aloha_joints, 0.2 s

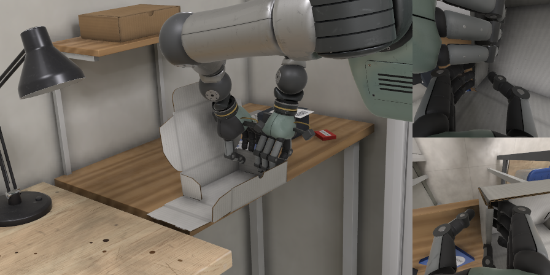R joints 84 45 -112 103 -52 -9 55, 516 -191 28, 13 19 -97, 0 98 19, 24, tips 0 -22 145, 23 20 147, 0 20 147, -23 19 147. L joints 81 0 -106 62 -44 10 63, 584 -169 66, 4 -49 -87, 6 87 -49, 23, tips 0 21 145, 23 -21 146, 0 -19 146, -23 -20 147. Torso joints 875. Base. Camera -353 1012 616, 64 -70 -32, -75 -66 -6
[1.412, -0.007, -1.853, 1.077, -0.766, 0.180, 1.092, 0.18, 0.000, 0.021, 0.145, 0.023, -0.021, 0.146, 0.000, -0.019, 0.146, -0.023, -0.020, 0.147, 1.475, 0.786, -1.963, 1.792, -0.899, -0.165, 0.955, 0.19, 0.000, -0.022, 0.145, 0.023, 0.020, 0.147, 0.000, 0.020, 0.147, -0.023, 0.019, 0.147, 0.875, 0.000, 0.000, 0.000]

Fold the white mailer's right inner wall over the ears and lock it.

[1.400, -0.027, -1.876, 1.054, -0.772, 0.163, 1.088, 0.18, 0.000, 0.022, 0.145, 0.023, -0.008, 0.145, 0.000, -0.018, 0.147, -0.023, -0.020, 0.147, 1.506, 0.866, -1.932, 1.888, -0.893, -0.166, 0.950, 0.19, 0.000, -0.021, 0.145, 0.023, 0.020, 0.147, 0.000, 0.020, 0.147, -0.023, 0.020, 0.146, 0.874, 0.000, 0.000, 0.000]
